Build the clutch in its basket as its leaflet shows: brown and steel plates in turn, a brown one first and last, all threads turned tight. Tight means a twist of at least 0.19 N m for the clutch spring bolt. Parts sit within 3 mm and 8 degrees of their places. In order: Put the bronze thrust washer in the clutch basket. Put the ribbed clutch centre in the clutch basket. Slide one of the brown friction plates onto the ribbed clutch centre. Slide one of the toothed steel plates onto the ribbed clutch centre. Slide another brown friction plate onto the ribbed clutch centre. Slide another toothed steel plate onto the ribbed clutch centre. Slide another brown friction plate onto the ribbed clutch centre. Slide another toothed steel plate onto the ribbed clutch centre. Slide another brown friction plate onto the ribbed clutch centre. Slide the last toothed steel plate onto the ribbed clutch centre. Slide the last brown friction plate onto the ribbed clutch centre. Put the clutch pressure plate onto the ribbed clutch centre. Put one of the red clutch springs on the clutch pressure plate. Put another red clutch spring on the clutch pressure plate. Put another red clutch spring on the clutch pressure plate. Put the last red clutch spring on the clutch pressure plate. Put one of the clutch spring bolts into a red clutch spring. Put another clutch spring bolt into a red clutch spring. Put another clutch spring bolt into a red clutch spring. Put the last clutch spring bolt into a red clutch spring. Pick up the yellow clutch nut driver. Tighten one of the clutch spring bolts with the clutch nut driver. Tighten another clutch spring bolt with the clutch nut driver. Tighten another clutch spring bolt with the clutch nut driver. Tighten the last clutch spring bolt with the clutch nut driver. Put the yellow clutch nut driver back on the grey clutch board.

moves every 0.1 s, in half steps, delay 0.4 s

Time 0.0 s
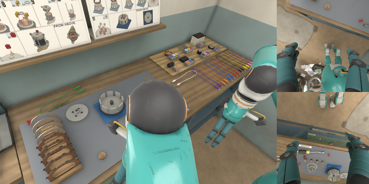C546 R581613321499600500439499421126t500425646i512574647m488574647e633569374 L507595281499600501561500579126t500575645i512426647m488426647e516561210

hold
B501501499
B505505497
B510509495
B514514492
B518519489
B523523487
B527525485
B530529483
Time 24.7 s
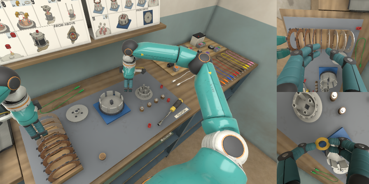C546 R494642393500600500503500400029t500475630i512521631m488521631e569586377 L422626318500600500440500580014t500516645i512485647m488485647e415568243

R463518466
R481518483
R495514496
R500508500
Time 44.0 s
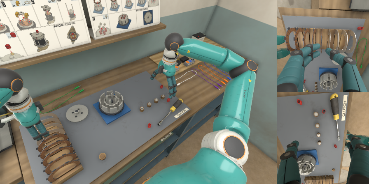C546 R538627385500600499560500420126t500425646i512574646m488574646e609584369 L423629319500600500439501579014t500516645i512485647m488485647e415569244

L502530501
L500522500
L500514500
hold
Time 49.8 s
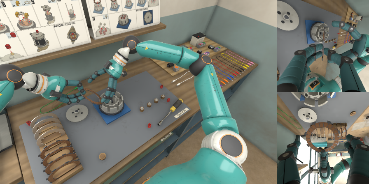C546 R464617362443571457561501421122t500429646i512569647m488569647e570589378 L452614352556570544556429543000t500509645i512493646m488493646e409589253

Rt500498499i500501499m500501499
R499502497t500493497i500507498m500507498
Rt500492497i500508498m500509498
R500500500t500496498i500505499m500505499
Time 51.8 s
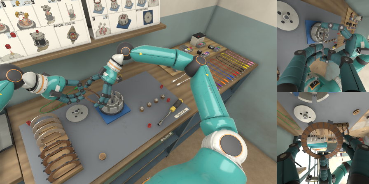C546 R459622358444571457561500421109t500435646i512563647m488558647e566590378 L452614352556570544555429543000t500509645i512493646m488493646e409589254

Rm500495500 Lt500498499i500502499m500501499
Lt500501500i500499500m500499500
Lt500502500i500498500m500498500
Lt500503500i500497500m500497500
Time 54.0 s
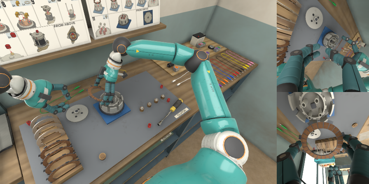C546 R467627367466591478546496411107t500436645i512561647m488558647e563582375 L439615341533584543527448581013t500515645i512485647m488485646e409581243

R510546511507506485500 L465526471465442504500
R503546503 L467526472465444504500
R500540500 L467528472467444505500
R500526500 L469530473470450504500
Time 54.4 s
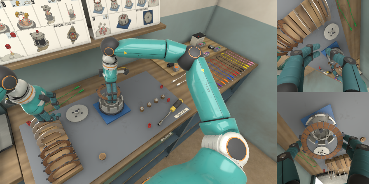C546 R475633375496600498529500404107t500436645i512561647m488558647e553575370 L430621334513594530489471595013t500515645i512485647m488485646e411576242

R500512500 L476538480479464503500e506498520
L487546490486478502500
L495540496
L499530497
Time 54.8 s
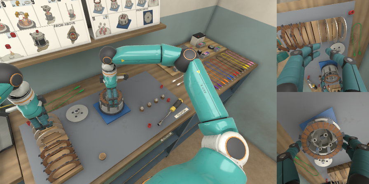C546 R476642376500600500528500404107t500436645i512561647m488558647e550578370 L423627327502600509451494587013t500515645i512485647m488485646e413574247

L501516498
L500504500
hold
hold
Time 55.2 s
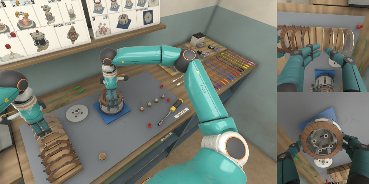C546 R476643376500600500528500404107t500436645i512561647m488558647e550579371 L420636325501600500439501579013t500515645i512485647m488485646e413575250

R501506498500502500500 L500506500
R503510497 L500514500500498500500
L500520500
L502522501499500502500
L502518501
L500512500
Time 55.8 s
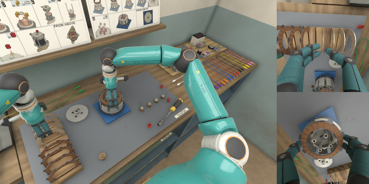C546 R476643376499600500528500404107t500436645i512561647m488558647e550579371 L420637325501600500439500579013t500515645i512485647m488485646e413576250

hold
hold
hold
Rt500502500m500498500 Lt500496500i500505500m500504500
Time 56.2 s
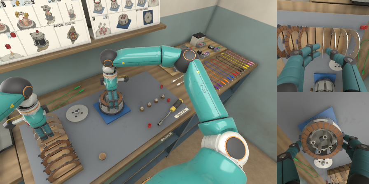C546 R476644376500600500527500404107t500436645i512561647m488558647e551579371 L420641325500600500439500579013t500515645i512485647m488485646e412577250

Rt500499500m500500501
Rt500498500i500502500m500501500 Li500505500m500505500
Rt500497500i500503500m500503500 Lt500496500i500505500m500505500
Rt500496500i500505500m500504500 Li500505500m500505500
Rt500493500i500509500m500512500 Lt500496501i500505500m500505500
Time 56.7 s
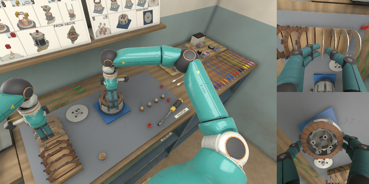C546 R476644376500600500527500404107t500435645i512561647m488558647e551579371 L420642325500600500439500579012t500515645i512486647m488486646e412577250

Rt500495500i500507500 Lt500496501i500504500m500504500
Lt500498499i500502499m500501499
Lt500495496i500504497m500503497
Rt500501501 Lt500492495i500506496m500506497
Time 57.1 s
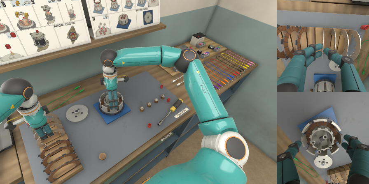C546 R476644376500600500527500404113t500432645i512564647m488561647e551579371 L420642325500600500439500579001t500510645i512492647m488492647e412577250

R500492500 Li500506497
R500478500t500501500 L500498500
R500468500 L500488500
R500466500 L500476500
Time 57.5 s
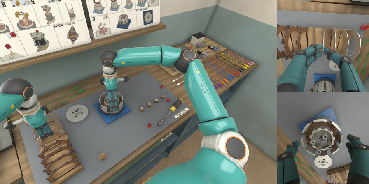C546 R476644376500600500527500404126t500427645i512571647m488571647e551579371 L420642325500600500438500579000t500509645i512493647m488493646e412577250

R500474500 L500464500
L500458500
L502460501
R500500500 L502470501
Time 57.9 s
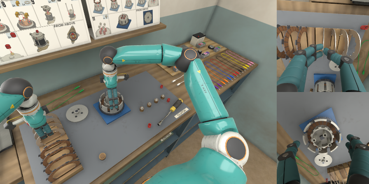C546 R476640376499600500527500404126t500428646i512571647m488571647e551578370 L420641325500600500439500579000t500508645i512494646m488494646e412577250

L500484500
L500494500
hold
hold
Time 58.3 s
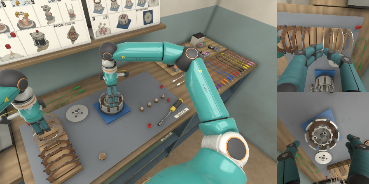C546 R476637376499600500527500404126t500428645i512571647m488571647e551577370 L420633325500600500438500579000t500508645i512494646m488494646e413575250

hold
Rt500497500i500503500m500503500 L511474509
L524450520502500501500e519476517
L532442526504508500500e522472519
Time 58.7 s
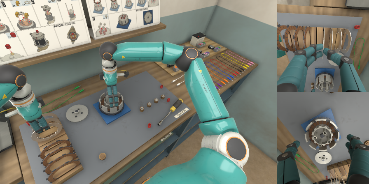C546 R476637376500600500527500404126t500428645i512571647m488571647e551577370 L420631325500600500439500579000t500508645i512494646m488494646e414574250

L534448526510516498500
L530466525517528497500
L527484523523538497500
L525494522526542496500
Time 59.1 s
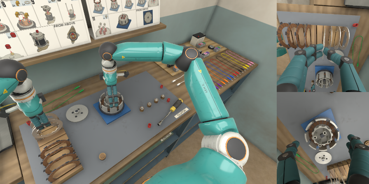C546 R476637376500600500527500404126t500426645i512574647m488574647e551576370 L423626327500600500439500579000t500508645i512494646m488494646e416572252

R499498497499500502500 L526494521526544496500
R496490494494496508500 L526496521526546496500
R492480490490490517500 L525496522526546496500
R486468483485486528500 L525496522526544496500
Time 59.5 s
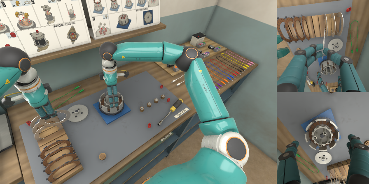C546 R476637376500600500527500404126t500425645i512574647m488574647e551577370 L430618333502599511455491589000t500508645i512494646m488494646e417570252

R481458478481480537500 L525496522528544495500
R480454476478478543500 L525496522527544495500e489518491
R480454476478478545500 L523498522526546496500
R480456476478478543500 L524496524526544496500
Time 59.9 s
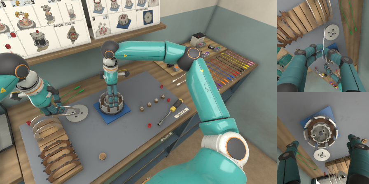C546 R475635374493600496531498405126t500425645i512574647m488574647e553577371 L435617338512595528487474596000t500508645i512494646m488494646e414573249

R478456475478478543500e534522513 L524498524526544496500
R478464477480480539500 L524498524526546496500
R478476477483484532500 L525496522526546496500
R475500478489490519500 L522496523527544495500
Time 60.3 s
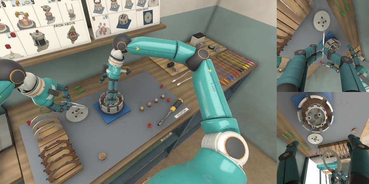C546 R470625369466592478546496411126t500425645i512574647m488574647e564580375 L441616343526588540517455588000t500508645i512494646m488494646e411578247

R473518477493496510500 L522498523526542496500
R478522481 L517498516521532498500
R487516490 L512498512514522498500
R494508495
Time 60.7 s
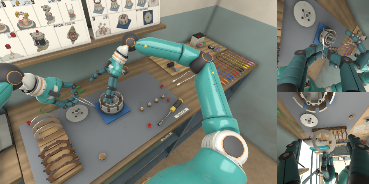C546 R465616363447575460560499420126t500425645i512574647m488574647e569585377 L447615348543579544542439567000t500508645i512494646m488494646e409584249

R498504499
L501500498500500500500
hold
R500502500t500505500i500496500m500496500 L500500500
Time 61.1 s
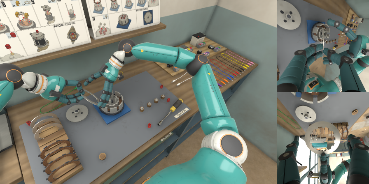C546 R460620359444571457561500421126t500425645i512574647m488574647e567588378 L451614352555571544555430545000t500508645i512494646m488494646e409589254

R497508497497498503500t500506500i500495500m500495500
R492512494495498506500t500505500m500495500
R492512494495500506500t500504500i500497499m500496500
R494510495496500505500t500503500i500496500m500496500
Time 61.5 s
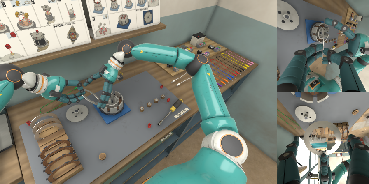C546 R460620359444571457561500421126t500425645i512574647m488574647e567589378 L452614352556570544555429544000t500508645i512494646m488494646e409590254

R496506498497500503500t500503500i500496500m500496500
Rt500503500i500496500m500496500
Ri500496500m500496500
Rt500503500i500496500m500496500
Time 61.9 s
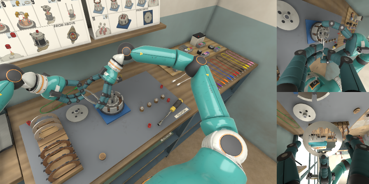C546 R459622358442568454562499421120t500432646i512568647m488568647e567591379 L451614352556571544555429544000t500508645i512494646m488494646e409590254

Rt500503500i500496500m500496500 Li500505499
Rt500503500i500496500m500496500
Rt500503500i500496500m500496500
Rt500498500i500496500m500501500
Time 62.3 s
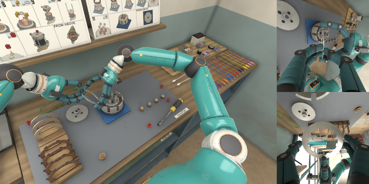C546 R458623358441566453562499421110t500436646i512563647m488562647e567592379 L452614352556571544555429544000t500508645i512494646m488494646e409590254

Rt500502501i500499500m500499500
Rt500503501m500498500
Rt500505500i500499500m500497500
Ri500498500
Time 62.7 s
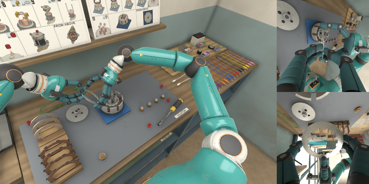C546 R458623358442566453562499421104t500438645i512559647m488559647e567592379 L452614352556571544555429544000t500508645i512494647m488494646e409590254

Rt500504500i500497500m500497500
hold
hold
Lt500496498i500503499m500503499
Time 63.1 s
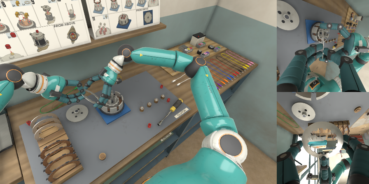C546 R458623358441566453562499421104t500438646i512559647m488559647e567592379 L452614352556571544555429544000t500508645i512494647m488494646e409590254

Lt500499500i500501500m500501500
Lt500502500i500498500m500498500
Lt500503500i500497500m500497500
Lt500504500i500496500m500496500
Lt500505500i500493500m500494500
Lm500494500
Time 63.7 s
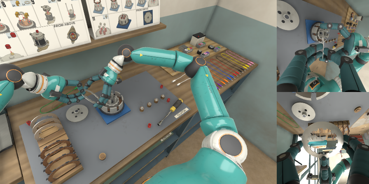C546 R458623358441566453561499421103t500439645i512559646m488559646e567592379 L452614352556571544555429544000t500509645i512493647m488493646e409590254

hold
hold
hold
L495494496
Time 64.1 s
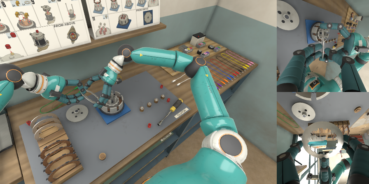C546 R458623358442566453562499421103t500439645i512559646m488559646e567592379 L452614352556570544555429544007t500513645i512489647m488489646e409590254

L486482487
R504500502503498499500 L481476474496492500500
R506502505507498494500 L482484457488480501500
R515506516516496483500 L487500441479464503500e497466439
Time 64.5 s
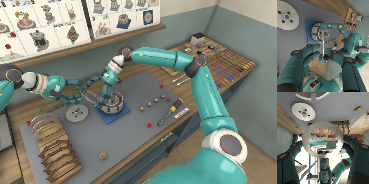C546 R458623358442566453562499421103t500439645i512559646m488559646e567592379 L451614352556571544555429544013t500516645i512485647m488485646e409590254

R526512529529490469500 L494512431472452505500
R537516539538488460500 L496520426467444505500
R540518542542486455500 L499524425465442504500
R541520545543486454500 L499524425465442504500
